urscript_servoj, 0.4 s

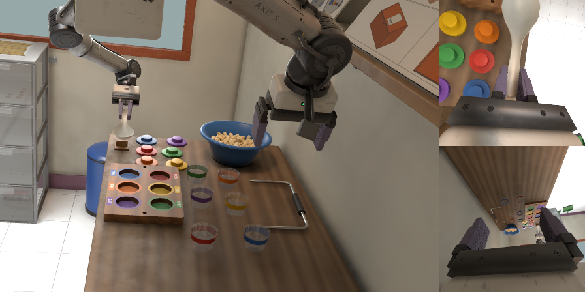R joints 46 113 -70 123 113 -60 -84, 255 -507 472, 2 31 -95, -100 7 0, 94. L joints -36 32 27 77 79 -93 -138, 81 498 121, -7 -69 -72, -100 10 0, 18. Torso joints 630. Base. Camera -78 -1245 775, 26 88 -39, 96 -23 13
servoj([0.8023, 1.9794, -1.2217, 2.1441, 1.9683, -1.0499, -1.4599]) # right
rq_move(0) # right
servoj([-0.6316, 0.5510, 0.4738, 1.3443, 1.3855, -1.6150, -2.4071]) # left
rq_move(206) # left
set_torso([0.630])
set_base([0.000, 0.000, 0.0000])

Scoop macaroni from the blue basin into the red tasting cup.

servoj([0.8033, 1.9804, -1.2196, 2.1444, 1.9692, -1.0520, -1.4597]) # right
servoj([-0.6550, 0.5239, 0.5154, 1.4407, 1.3836, -1.5877, -2.2579]) # left
rq_move(255) # left
